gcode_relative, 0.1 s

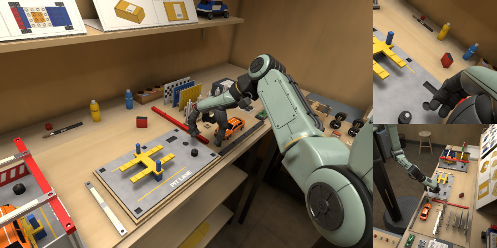R 219 -374 884, 1 11 -99, 83 -56 -5, 59, tips 19 19 149, 30 97 150, 8 97 150, -13 48 80. Base. Camera 326 148 1292, -6 -82 -57, -100 2 8

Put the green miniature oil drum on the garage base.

G91 G1 X-5.3 Y-3.3 Z-0.6 A-0.5 B-0.1 C1.8 S42.5
M100 (thumb) 0.0 2.5 0.0
M100 (index) 0.0 -3.6 -0.1
M100 (middle) 0.0 -3.5 0.0
